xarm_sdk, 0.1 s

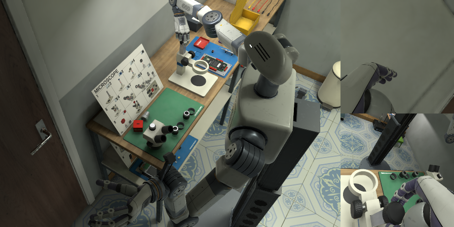R 461 -609 1068, 0 -1 -100, -53 85 0, 35, tips 14 19 125, 24 70 126, 7 69 126, -10 41 66, -22 38 59. L 415 524 1480, 95 27 17, 32 -88 -34, 96, tips 15 12 123, 21 -106 124, 4 -106 125, -13 -107 122, -28 -104 102. Base. Camera 187 784 2241, 14 -59 -79, -96 -27 4
right.set_servo_cartesian([461.1, -608.8, 1068.4, -179.7, -0.3, -147.8])
right.set_gripper_position(311)
right.move_thumb(14.4, 19.5, 124.6)
right.move_index(23.9, 69.9, 126.1)
right.move_middle(6.6, 69.3, 126.5)
right.move_ring(-10.0, 40.5, 66.1)
right.move_little(-21.5, 38.5, 59.1)
left.set_servo_cartesian([415.1, 523.8, 1479.8, -63.2, -67.3, -99.1])
left.set_gripper_position(850)
left.move_thumb(15.0, 12.0, 123.1)
left.move_index(21.1, -105.6, 124.2)
left.move_middle(4.0, -106.2, 125.3)
left.move_ring(-12.6, -106.9, 121.5)
left.move_little(-28.2, -104.4, 102.2)
base.move(0.0, 0.0, 0.0)

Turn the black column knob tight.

right.set_servo_cartesian([461.1, -610.3, 1067.4, -179.7, -0.3, -154.8])
right.set_gripper_position(157)
right.move_thumb(16.4, 39.5, 119.6)
right.move_index(22.9, 59.9, 123.1)
right.move_middle(5.6, 61.3, 122.5)
right.move_ring(-10.0, 40.5, 63.2)
right.move_little(-20.5, 39.5, 57.1)
left.set_servo_cartesian([415.7, 522.9, 1480.0, -63.2, -67.2, -99.1])
base.move(0.0, -0.1, 0.0)
